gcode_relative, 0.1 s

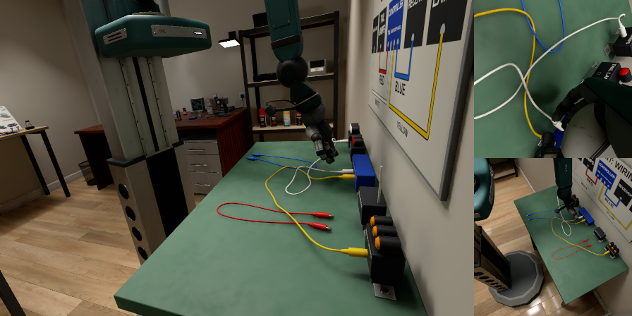R 556 58 65, 45 -53 -72, 10 83 -55, 10, tips 18 29 106, 18 65 108, 6 43 75. Base. Camera 716 -506 298, -58 75 -33, 81 57 -12

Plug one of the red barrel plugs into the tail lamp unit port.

G91 G1 X-0.6 Y-7.7 Z-1.2 A2.8 B0.0 C-6.8 S10.3
